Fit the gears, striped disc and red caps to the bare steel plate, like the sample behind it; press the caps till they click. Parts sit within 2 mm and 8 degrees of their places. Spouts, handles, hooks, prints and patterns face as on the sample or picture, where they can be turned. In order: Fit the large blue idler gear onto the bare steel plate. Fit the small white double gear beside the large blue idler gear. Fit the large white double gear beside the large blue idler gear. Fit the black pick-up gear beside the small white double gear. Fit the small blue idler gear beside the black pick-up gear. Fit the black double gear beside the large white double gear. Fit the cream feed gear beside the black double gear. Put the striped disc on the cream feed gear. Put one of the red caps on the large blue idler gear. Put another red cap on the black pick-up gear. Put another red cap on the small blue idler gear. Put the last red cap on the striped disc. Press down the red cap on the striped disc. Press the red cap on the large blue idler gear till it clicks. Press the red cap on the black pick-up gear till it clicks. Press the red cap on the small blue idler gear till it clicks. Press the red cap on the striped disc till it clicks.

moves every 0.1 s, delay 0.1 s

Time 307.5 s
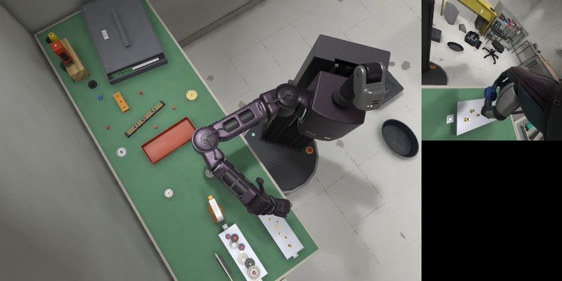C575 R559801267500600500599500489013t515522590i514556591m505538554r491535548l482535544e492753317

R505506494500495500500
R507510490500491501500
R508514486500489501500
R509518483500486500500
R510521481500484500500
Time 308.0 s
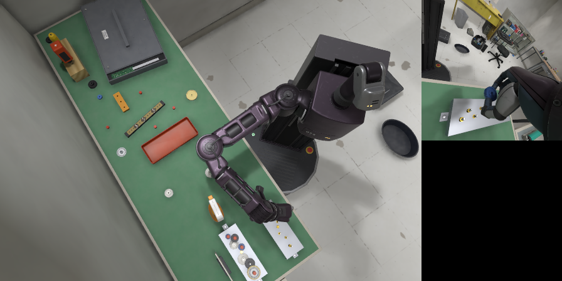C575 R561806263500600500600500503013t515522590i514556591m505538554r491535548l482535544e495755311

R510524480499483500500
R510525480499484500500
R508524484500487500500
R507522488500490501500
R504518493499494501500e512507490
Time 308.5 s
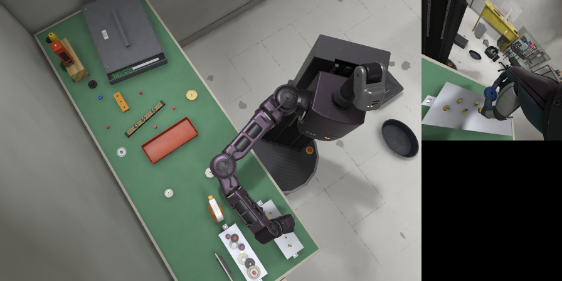C575 R565819253501600501596499529013t515522590i514556591m505538554r491535548l482535544e507764298

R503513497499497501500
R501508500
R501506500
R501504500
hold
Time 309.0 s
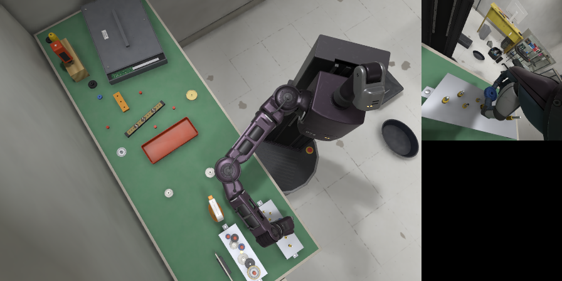C575 R566824251500600500594500534013t515522590i514556591m505538554r491535548l482535544e511767295

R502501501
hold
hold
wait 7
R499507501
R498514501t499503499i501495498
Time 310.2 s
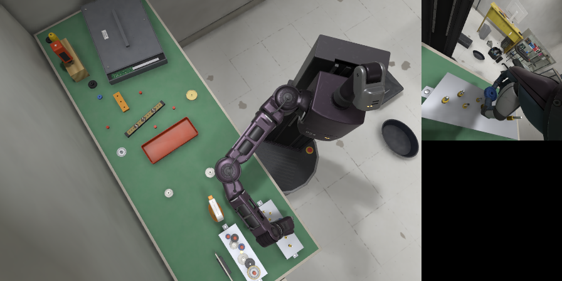C575 R566825251500600500594500533013t515522590i514556591m505538554r491535548l482535544e511767295

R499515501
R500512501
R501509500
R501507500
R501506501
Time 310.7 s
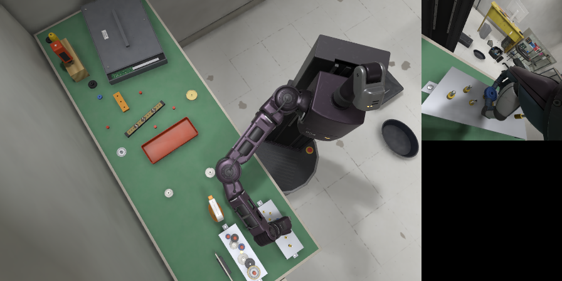C575 R565832251500600500594500533013t514522591i514556591m505538554r491535548l482535544e512771296

R501507501
R501508501
R501508500
R501505500
hold
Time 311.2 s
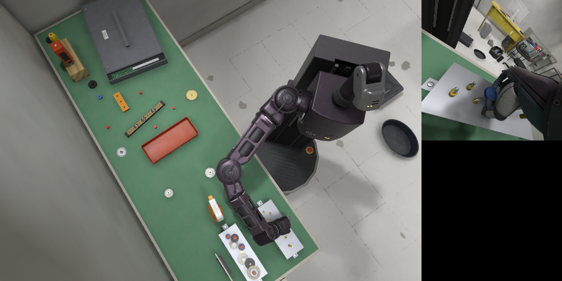C575 R565836251500600500594500533013t514522591i514556591m505538554r491535548l482535544e513774295

hold
hold
hold
R501499501t500502500i500497499
Rt500501500i500499500
R501498501t500498500i500502500
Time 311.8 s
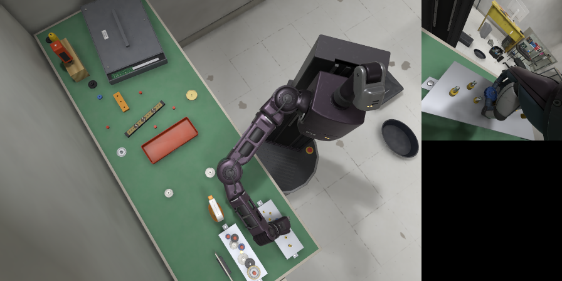C575 R565836251500600500594500533013t514521591i514556591m505538554r491535548l482535544e513774296

R501496500t500496500i500504500
R501490501t499491500i499511500m500499502r500500502l500500501e497492500
R499483502500502500500t498490500m500499504r500500503l500498502e493487502
R494479507500508500500t498494500i499506500m500499506r500499503l500499502
R489481513500514500500t500498499m500500505r500500503l501499504
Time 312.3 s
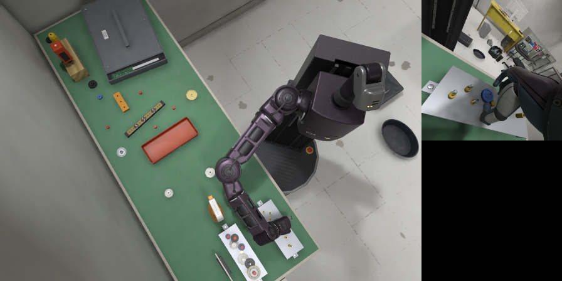C575 R564831252500600500595500531028t513512591i513567592m505537557r492535550l482534545e511771296

R485485517500518500500m500500504
R484491518500519499500r500500502l501499503
R484495518500520500500r500500502l500499502
R483497519500520500500m500500501
R483498519500520500500r500500501l500500501
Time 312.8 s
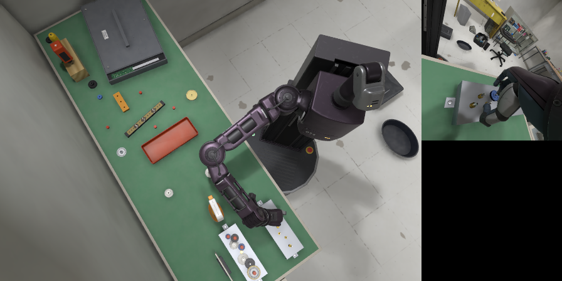C575 R556826260500600500600500498028t513511590i513567592m505536562r492535554l482533549e498766309

R482500519501520500500r500499501
R482501520501520500500e483493534
R481502521500519500500e485491534
R481502522500519500500
R479502523500520500500
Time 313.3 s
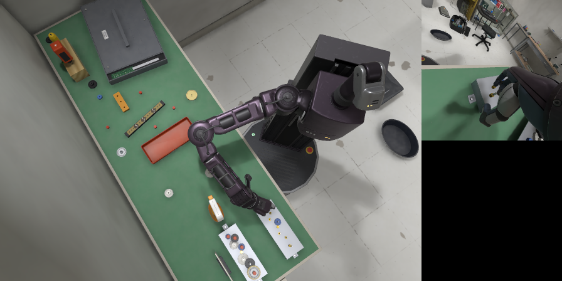C575 R546826271500600500593500463028t513511590i513567592m505536562r492534555l482533550e488763327

R478503523500520500500
R476504525500520500500
R474504526500520500500
R472504527500520500500
R468504527501520500500
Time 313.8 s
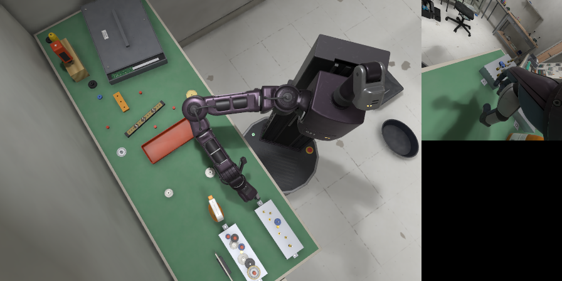C575 R533828283500600500574500433028t513511590i513567592m505536562r492534555l482533550e483760349

R464503526501520500500
R460502524500520501500
R456502521500520501500
R452501515500520500500
R451500509500520500500
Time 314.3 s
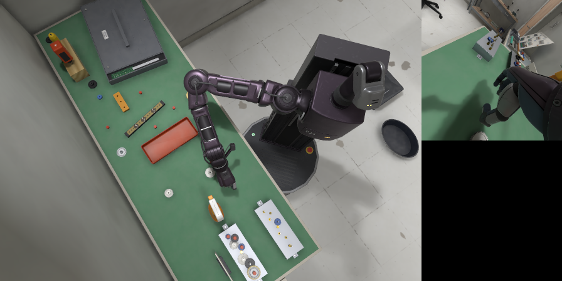C575 R512829296500600500545500411028t513511590i513567592m505536562r492534555l482533550e485756372

R450499503501520501500
R451498497501519501500
R453497492500520500500
R455497489500520500500
R458497487500520501500
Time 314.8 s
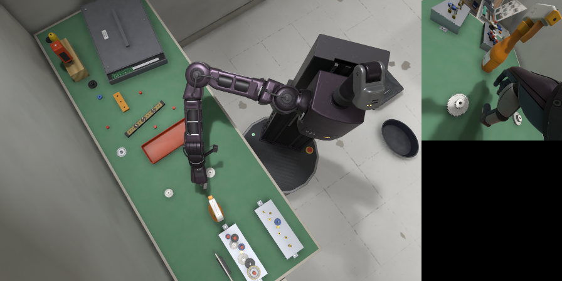C575 R486828295501600500510500401028t513511590i513567592m505536562r492534555l482533550e487754377

R459497486500520501500
R461498484500520501500
R461499484500520501500
R463500484500520501500
R465502484500520501500
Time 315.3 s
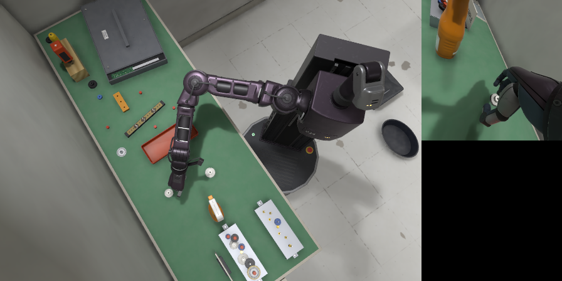C575 R464828288501600500474500403028t513511590i513567592m505536562r492534555l482533550e485756370

R470506486500518501500
R474510488500515501500
R483514492500510501500e497503480
R493515496500505501500e499503485
R498511498
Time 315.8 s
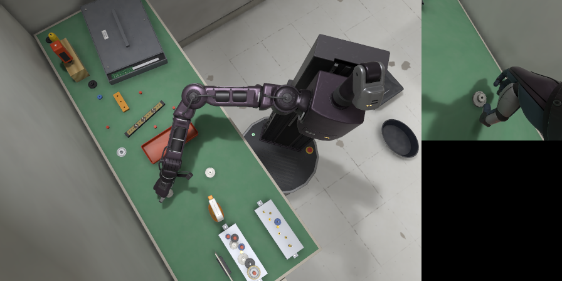C575 R450833282501600500450500413028t513511590i513567592m505536562r492534555l482533550e483759359

R501509500
R501505500
R501503500
hold
hold
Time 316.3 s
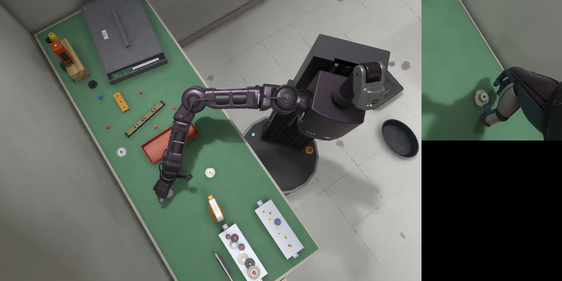C575 R450836282500600500450500414028t513511590i513567592m505536562r492534555l482533550e483760357

hold
R502508500
R502516500
R502519500
R501516499
R501513500
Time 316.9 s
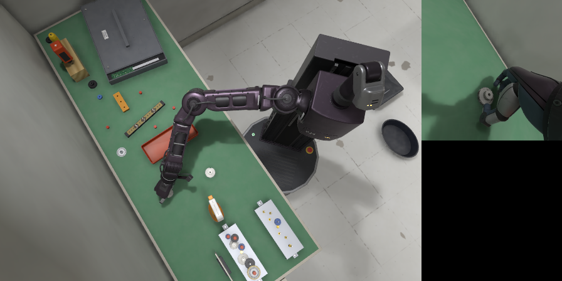C575 R450841282500600500450500414028t513511590i513567592m505536562r492534555l482533550e483762354

R502508500
R502504500
hold
hold
Rt500505500i500495500
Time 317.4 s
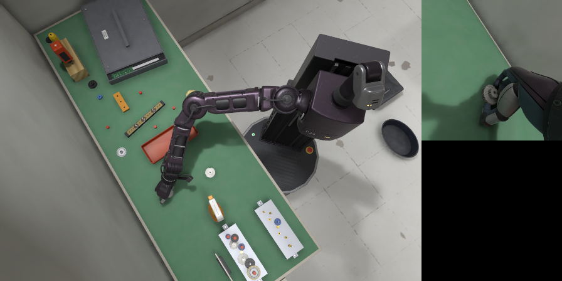C575 R450845282500600500450500414028t513511590i513567592m505536562r492534555l482533550e484763353

hold
hold
Rt500498500i501495500
Rt500497500i501495500
Ri501495500
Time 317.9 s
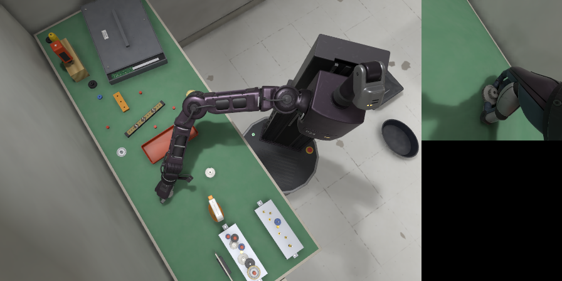C575 R450845282500600500450500414022t513514590i514561592m505536561r492534555l482533550e484763353

Rt500501500i500499499
Rt500504500i500497499m500500499r500500498l500500499
Ri500497499m500500497l501500498
Rt500504499i500496499r500500497
Rt500504499m500500497l501500498
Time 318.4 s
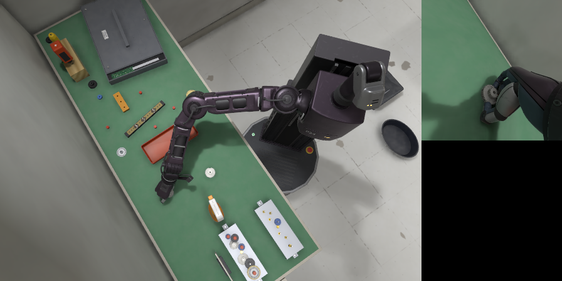C575 R450845282500600500450500414021t513515591i514559591m505536560r492534554l482533549e484764352

Ri501495499m500500497r500500498l500500498
Rr500500498l500500498
Rm500500497r500500498l500500498
hold
R502499500m500501498r500501498l500501499
R502492501
R503483502
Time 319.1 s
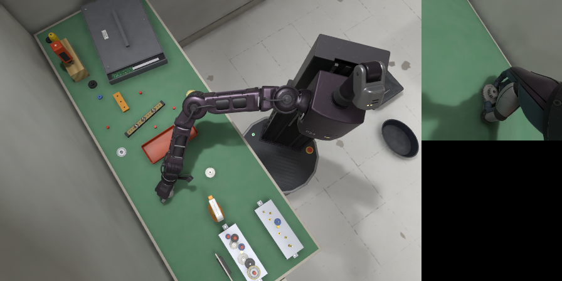C575 R450845282500600500450500414019t513517591i514559591m505537555r492534550l482533545e484763353

R510472507500502500500
R518466514500504500500r500501499l500501499
R527467522500505500500
R534472528500506500500
R538477532500507500500
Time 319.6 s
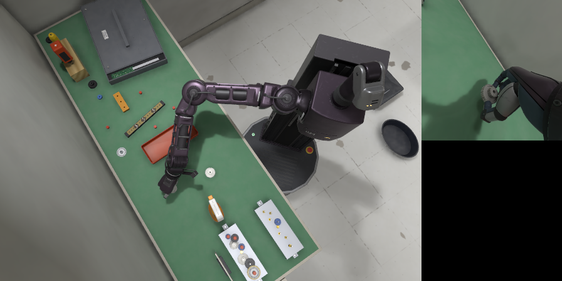C575 R456832287500600500446500416020t513517591i514560592m505537554r492535548l482534544e484758365

R539480534500508499500e511491540
R539483534500508499500e513494538
R539485533501508499500e514495535
R537486530501507499500e514495531
R531489526501506499500
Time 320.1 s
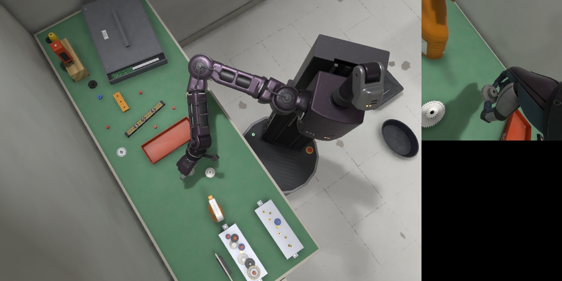C575 R475822305499600500434499425020t513517591i514560592m505537554r492536548l482535544e490753386

R523493519501504499500
R515495512501503500500
R508498506
hold
R501500499
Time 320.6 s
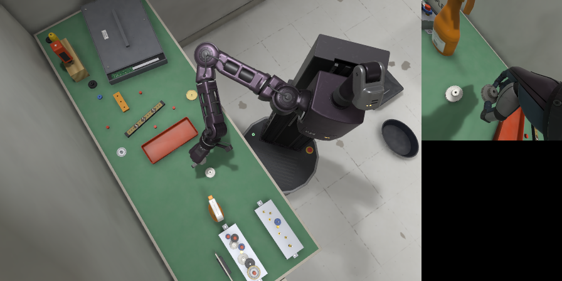C575 R486818314500600500429500430020t513517591i514560592m505537554r492536548l482535544e494751394

hold
hold
hold
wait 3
B500502500
R501500499 B501510500
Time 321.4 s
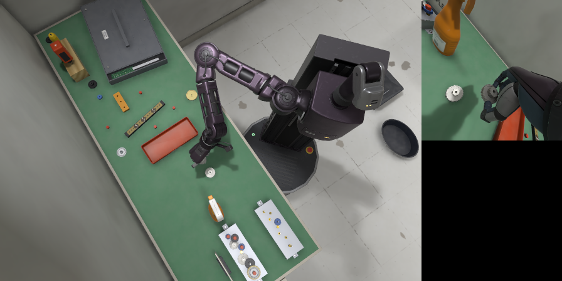C575 R486818314500600500429500429020t513517591i514560592m505537554r492536548l482535544e494751394

B503521500
R503499498500500500500 B505532500
R504499497 B507541499
B508549499
B509556499
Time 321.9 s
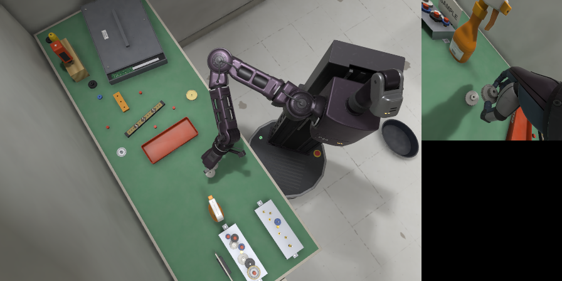C575 R500818307500600500429500430020t513517591i514560592m505537554r492536548l482535544e506751388

B509561500
B510564500
B510564499
B510563499
B509562499
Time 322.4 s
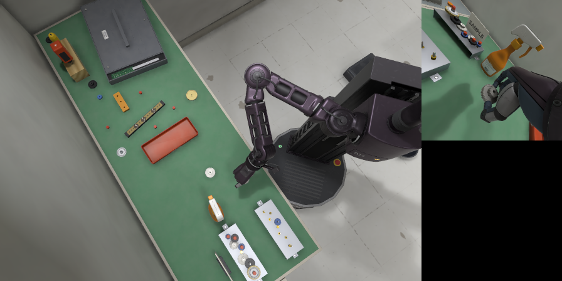C575 R532818292500600500429500430020t513517591i514560592m505537554r492536548l482535544e537751374

B508556500
B508550500
B507542500
B505533499
B503522499
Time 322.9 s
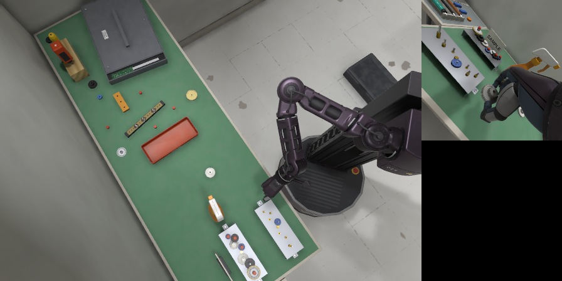C575 R557818280500600500429500430020t513517591i514560592m505537554r492536548l482535544e564751361

R499500501 B502512500
hold
hold
hold
hold
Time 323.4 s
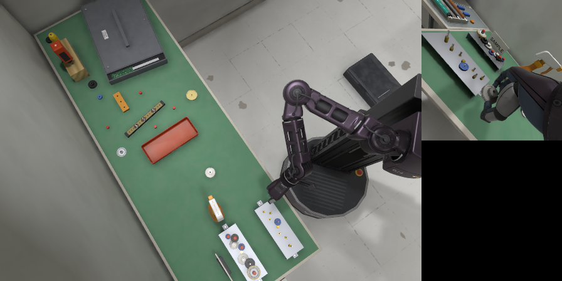C575 R560818279500600500429500430020t513517591i514560592m505537554r492536548l482535544e570751359

hold
hold
hold
hold
R500498490500501500500
R498496479500502500500
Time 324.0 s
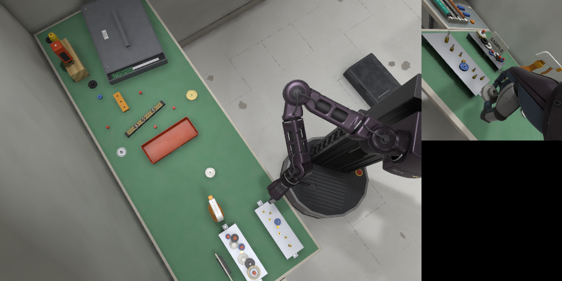C575 R561818278500600500429500430020t513517591i514560592m505537554r492536548l482535544e570751358

R496495466500503500500
R494495457500504501500
R494498455500505501500
R494502460500504500500
R496508474500503500500
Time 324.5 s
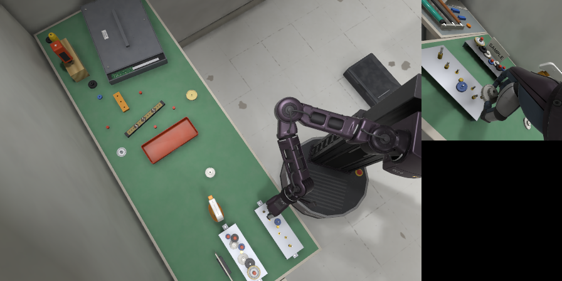C575 R558816261500600500425500434020t513517591i514560592m505537554r492536548l482535544e562755341

R499512487
R500511495
R501507499
R501504500
R501503500
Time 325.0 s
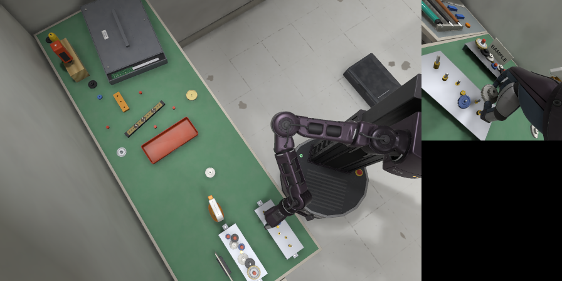C575 R557821254500600500423500436020t513517591i514560592m505537554r492536548l482535544e560757332

hold
hold
hold
hold
hold
R501499500
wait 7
R500507501
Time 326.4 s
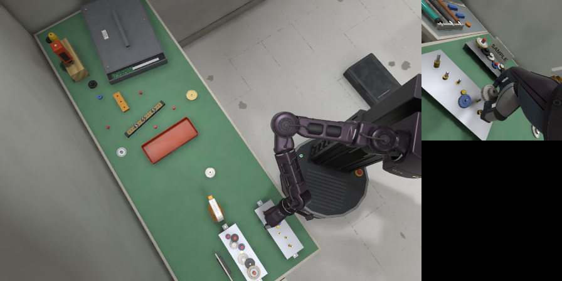C575 R557822254500600500423500436020t513517591i514560592m505537554r492536548l482535544e560757332

R499515503
R499519502
R500517501
R501513500
R501509500
